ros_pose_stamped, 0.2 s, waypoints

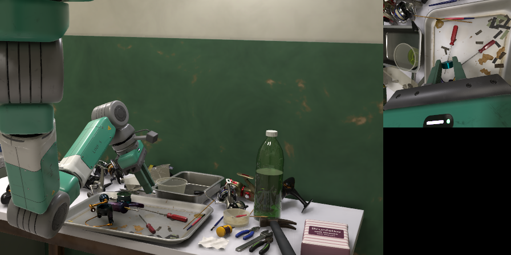R 530 59 843, 32 -36 -88, -92 -33 -20, 27. Camera -611 -563 1236, 90 39 -17, 41 -91 3
pose: {position: {x: 0.5303, y: 0.0588, z: 0.8428}, orientation: {x: 0.779, y: -0.577, z: 0.242, w: 0.052}}
gripper: {position: 0.0266}

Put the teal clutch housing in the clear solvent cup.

pose: {position: {x: 0.5548, y: 0.0622, z: 0.8519}, orientation: {x: 0.831, y: -0.502, z: 0.235, w: 0.046}}
gripper: {position: 0.0000}
